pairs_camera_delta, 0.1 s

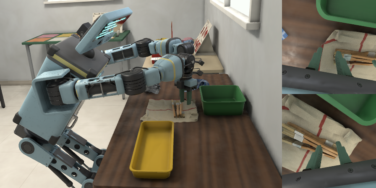R 223 35 1498, 6 93 36, 60 26 -76, 36. L 246 -39 1639, 6 93 36, -19 36 -91, 34. Base. Camera 645, -6 -93 -35

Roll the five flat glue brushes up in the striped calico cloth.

R: position x=+5 y=+3 z=-8 rotation rx=+0.5 ry=+8.4 rz=+3.2 | L: position x=+4 y=+5 z=-2 rotation rx=+0.0 ry=-0.5 rz=-0.2 | base forward=+0 left=+0 turn_left=+0.0
